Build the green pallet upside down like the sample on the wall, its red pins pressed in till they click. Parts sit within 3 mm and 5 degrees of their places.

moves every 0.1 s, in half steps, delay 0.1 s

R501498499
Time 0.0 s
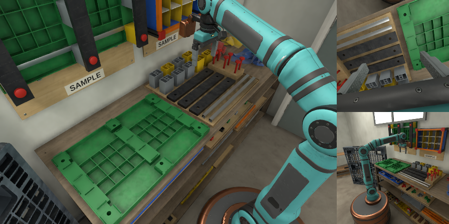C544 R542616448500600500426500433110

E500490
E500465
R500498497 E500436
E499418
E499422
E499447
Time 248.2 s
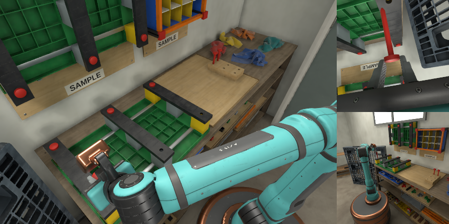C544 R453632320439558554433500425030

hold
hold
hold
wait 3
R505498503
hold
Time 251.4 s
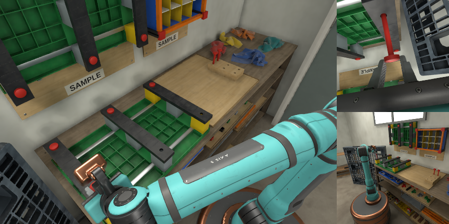C544 R452641317439558554434500425030

R501568499
R504570499
R504562499
R504552499
R503540500
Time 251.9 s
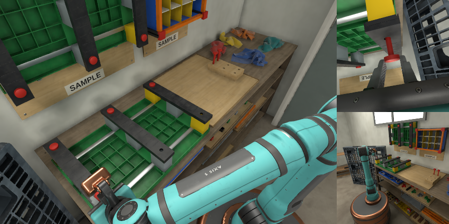C544 R452655317439558554434500425030

R503532500
R503522500
R503518500500500500510
hold
R503500500
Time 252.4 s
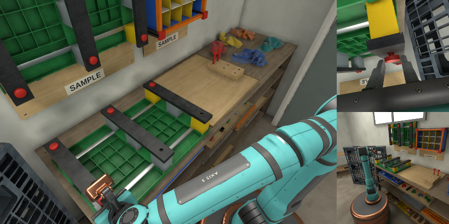C544 R452662317439558554434500425041

R503480500497500497500
R501466501496500496500
R501462501495500494500
R501470501495500494500
R501480499
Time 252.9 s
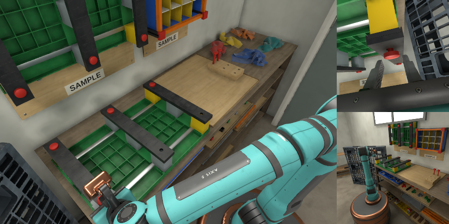C544 R452659317440560553434500425040

hold
hold
R503498500500500500472
hold
hold
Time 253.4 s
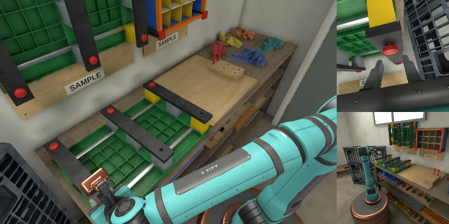C544 R451657317441562552434500425037

hold
hold
R503506500
R503514500
R503520500
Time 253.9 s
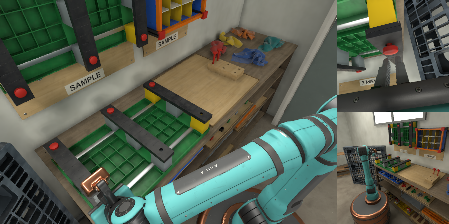C544 R451658317442562552434500425012

R503522500
R501522501499500499500
R501524501497500497500
R499528501
R499528501497500497500
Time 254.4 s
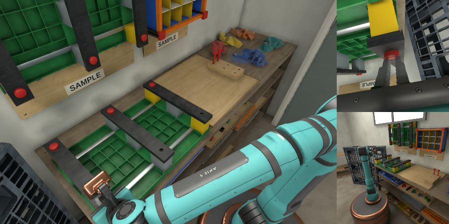C544 R452662317442563552434500425012

R500526503497500497500
R500528503
R498530504
R497530503498500494500
hold
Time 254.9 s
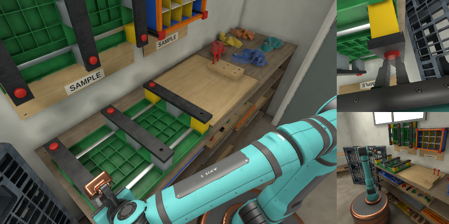C544 R452662317441562552434500425012

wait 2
R500498503497500497500
R507472507500500500500
R517460528
R535456555501500501530
R554470588
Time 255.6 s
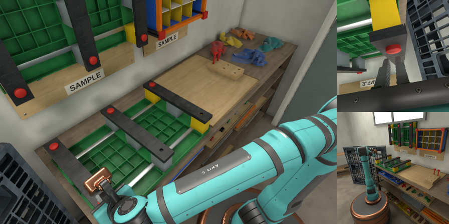C544 R453659320441562552434500425013

R567482615
R575490634
R579494641
R581496644
R581496644
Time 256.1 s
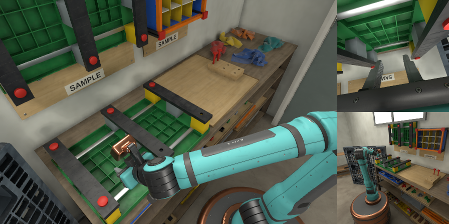C544 R467656346441562552434500425042

R578496641
R577496637
R572496631503502500500
R569494625504502502500
R567496622
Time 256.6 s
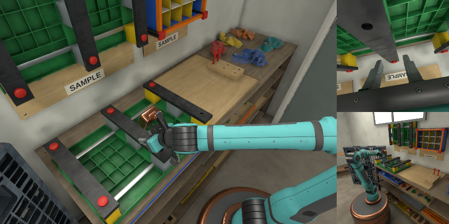C544 R483655376441562552434500425042

R567498619
R565496619
R565496619
R566496620
R566498623
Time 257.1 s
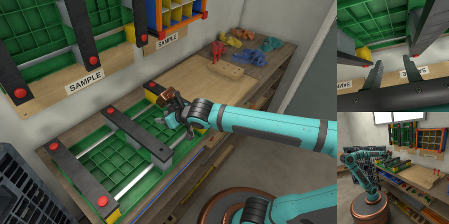C544 R497655402440561552434500425042

R568498626
R568496629
R572496634
R575498639501500502500
R577498642
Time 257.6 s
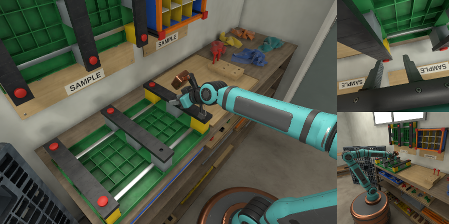C544 R512655430440561552434500425042

R578498647
R579498648503502500500
R579498649
R580498648
R579498647
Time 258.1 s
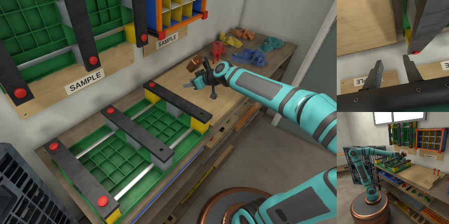C544 R529655462440560553434500425042

R579498647
R579498647501500501500
R579498647
R579498647
R577498645
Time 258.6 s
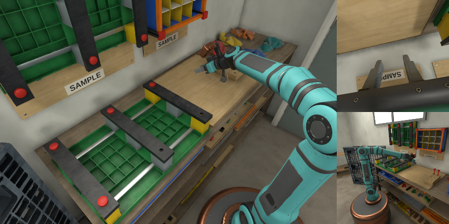C544 R546655494439559553434500425042

R578498644503502500500
R578498644
R579498644
R576498644
R575500639
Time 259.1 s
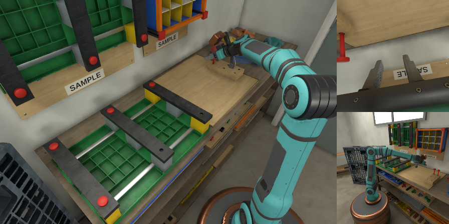C544 R563655526439559553434500425042

R570500630
R563502613
R547502586
R533500559
R518498529
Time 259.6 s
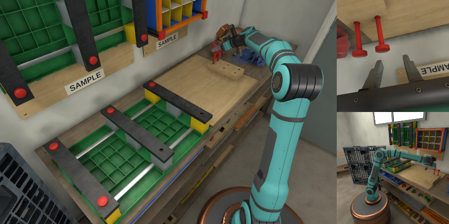C544 R576657552439559553434500425042

R506496510501500501500
hold
hold
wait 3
R499496496
R498496494
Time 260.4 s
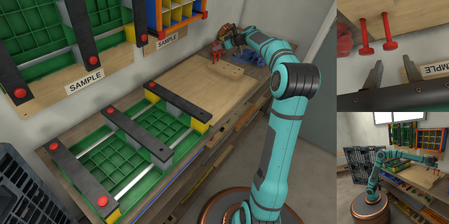C544 R578656554439558554434500425042

hold
hold
hold
R500508497
R500522497
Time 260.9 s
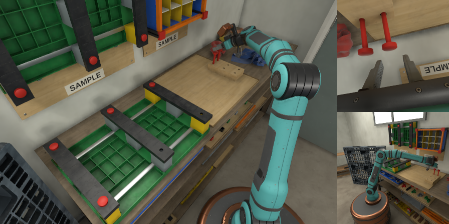C544 R578656554439558554434500425042

R499532499
R499532499
R499522496
hold
hold
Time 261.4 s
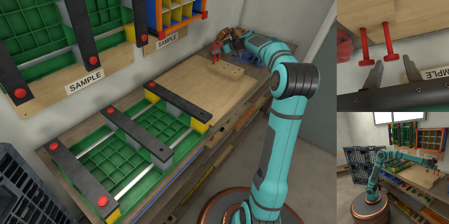C544 R577663554439558554434500425042

hold
R500496497500500500478
hold
hold
hold
hold
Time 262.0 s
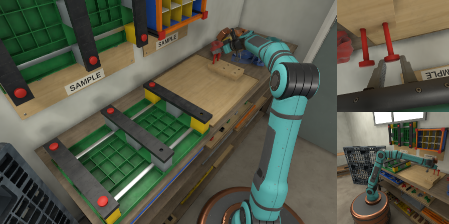C544 R578663554439558554434500425030

hold
R500478497
R500458497
R499434496
R498422494
R494424484
R486434467
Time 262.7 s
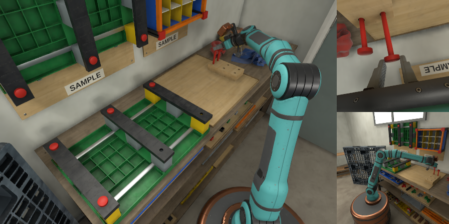C544 R577654554439558554434500425030

R473448433
R458458401
R445466372
R439470356
R437472350
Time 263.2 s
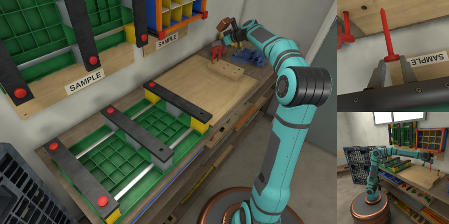C544 R571643539439558554434500425030

R436474348
R435474346
R435474346
R435474346
R435476346
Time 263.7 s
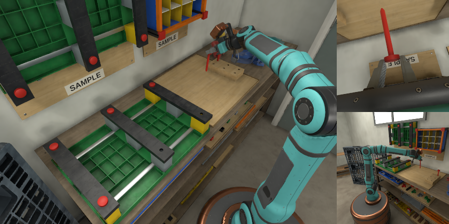C544 R557638506439558554434500425030

R435476346
R435476346
R435476346
R435478346
R435478346
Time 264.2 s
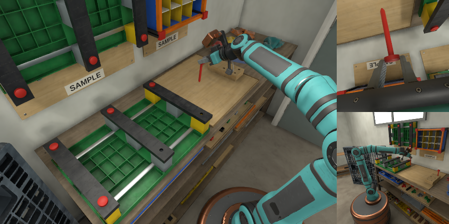C544 R543633473439558554433500425030

R435480346500500500500
R435482346
R436484348
R440486352
R443490360
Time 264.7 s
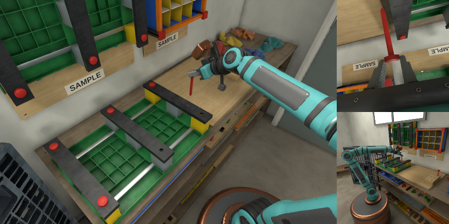C544 R528630440440558555433501426030

R446494368
R448496377
R449496384
R452498390
R454498396
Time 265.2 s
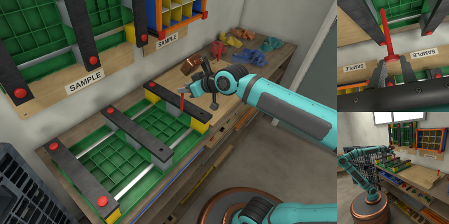C544 R516629412440558555433501426030

R456500397
R456502397
R456506397
R454506399
R453510397
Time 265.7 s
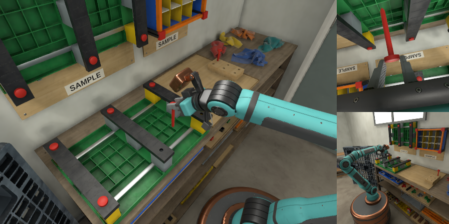C544 R507629389440558555433501426030

R451514398
R458514411
R467512430
R480508456
hold
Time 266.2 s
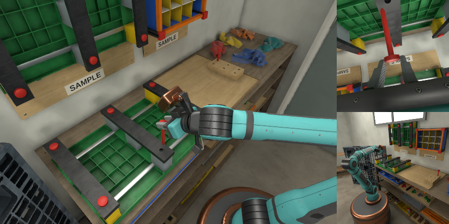C544 R498632369439558555433500426030

hold
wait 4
R500500500
hold
hold
hold
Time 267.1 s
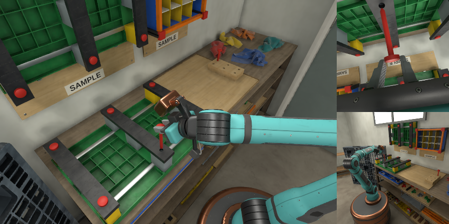C544 R496633367439558554433500425030

hold
R501502499
R500506500
R499510499
R499510499
R500512497
R501512499
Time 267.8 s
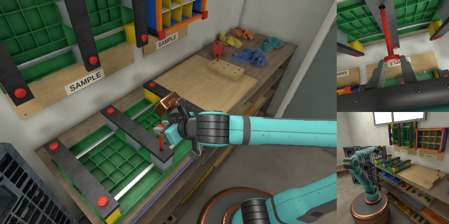C544 R496634367439558554433500425030

R501514499
R501514499
R501512499
R501512499
R500510497
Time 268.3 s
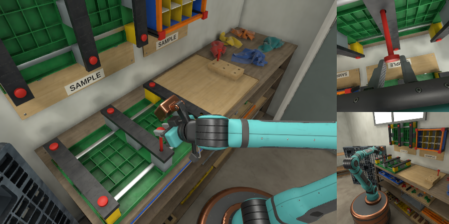C544 R496637367439558554433500425030

hold
hold
R500500500
hold
hold
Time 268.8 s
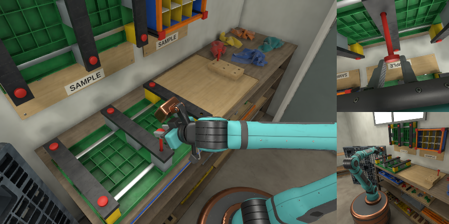C544 R496639367439558554433500425030

R501512499
R501528499
R500550497
R500562497
R500570497
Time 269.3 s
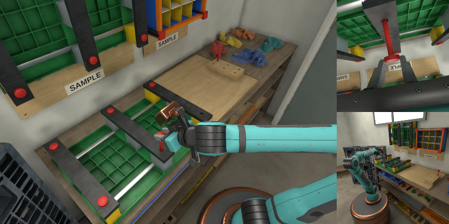C544 R496645367439558554433500425030

R501570499
R501564499
R501554499
R500542497
R501534499
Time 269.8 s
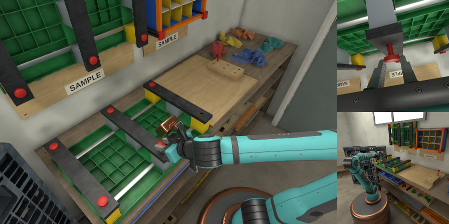C544 R496659367439558554433500425030

R500524500
R500520500500500500510
hold
R499508499
hold
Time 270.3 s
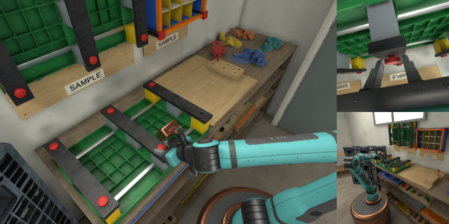C544 R496663367439558554433500425040

R501496499
R500480500497500497500
R500466503496500496500
R499462501495500494500
R500470500495498494500
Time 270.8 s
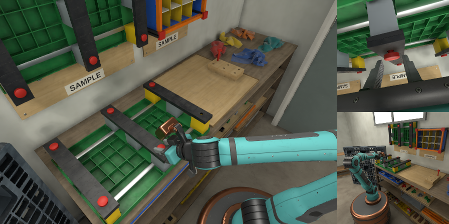C544 R496660368440560553433500425040

hold
hold
hold
R500498497500500500473
hold
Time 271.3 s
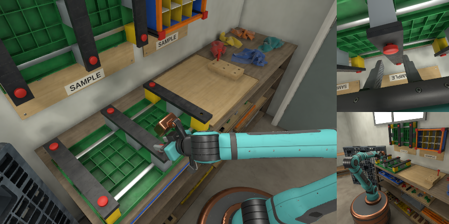C544 R496657368441562552434500425040

hold
R500498500
hold
R500506500
R502516499
R502522499
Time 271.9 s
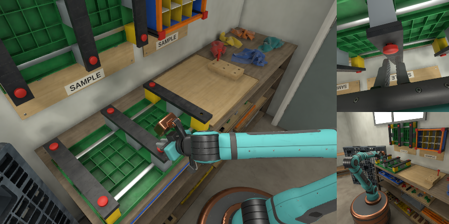C544 R496658368441562552434500425013

R502524499
R500524500
R500528500497502497500
R496532501
R494536502
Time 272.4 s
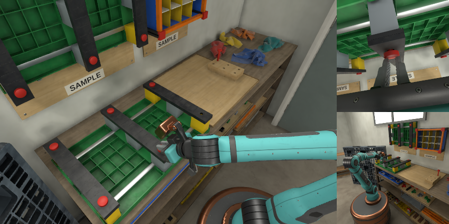C544 R496661367441562552434500425013

R494532502498500494500
R497530503
hold
hold
R499500501497500497500
R501472504499500499500
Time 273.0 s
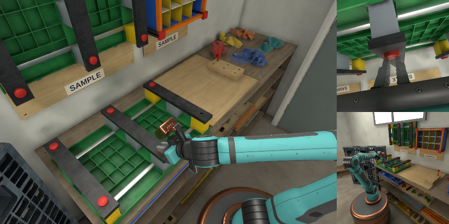C544 R496662368441562552434500425013

R510460523500500500500
R524456545501500501529
R538472570
R544482589
R546490598
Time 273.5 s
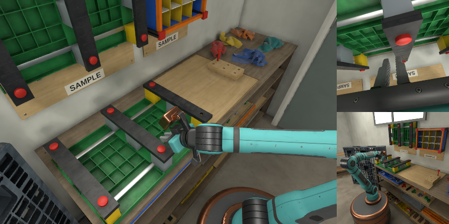C544 R500656376441562552434500425013

R549494601
R549496601
R549496601
R547496602503502500500
R547496605
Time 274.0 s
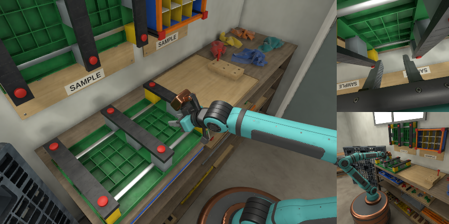C544 R510655398441562552434499425042

R550496608
R553498614
R557498618
R559500627501500501500
R563498634
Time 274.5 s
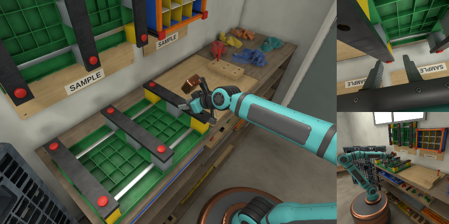C544 R521655422441561552434500425042

R566500642
R567500646
R568500648
R568498648503502500500
R569498645
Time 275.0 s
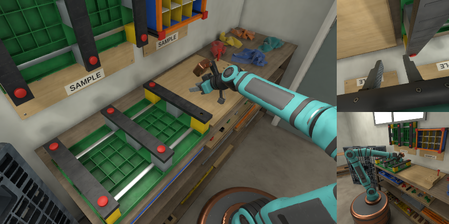C544 R535655453440561552434499425042

R569498645
R568500646
R568500646
R568498646501500501500
R568498643
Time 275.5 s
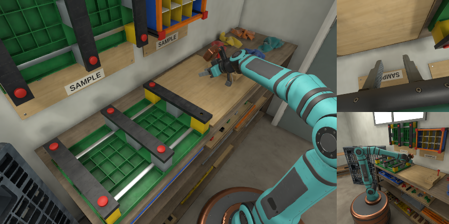C544 R550655485440560553434500425042

R568498643
R568498643
R567496643503500500500
R567496643
R567498643
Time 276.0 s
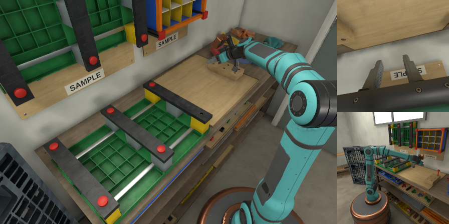C544 R565655517439560553434500425042

R566498642503502500500
R566500642
R564500640
R560502628501500501500
R553502611
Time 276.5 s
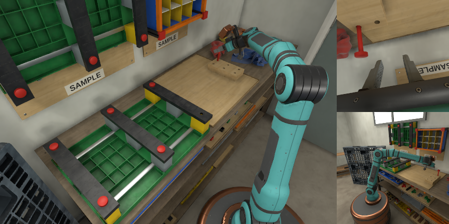C544 R579656549440559553434500425042

R540502582
R526500557
R512498529
hold
hold
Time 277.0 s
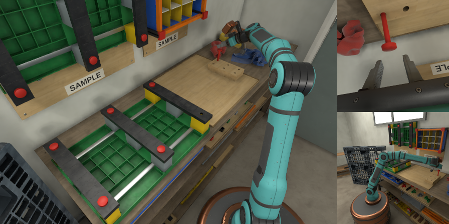C544 R586657564439559553434500425042

hold
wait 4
R500508494
R500522494501502501500
R502530496
R500530497
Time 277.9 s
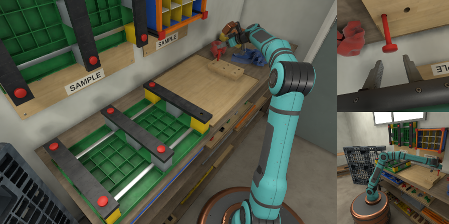C544 R586658564439558554434500425042

R500520497
hold
hold
hold
R500496497500500500479
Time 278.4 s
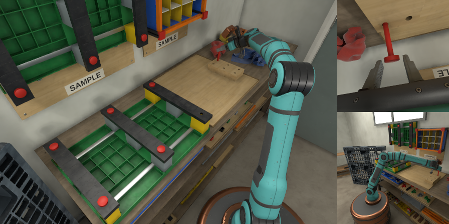C544 R586663564439558554433500426042

hold
hold
hold
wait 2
R500480497
R500460497
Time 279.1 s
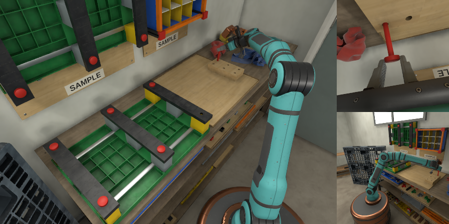C544 R586663564439558554433500426030

R500436494
R500424494
R496424487
R492430473
R481442439
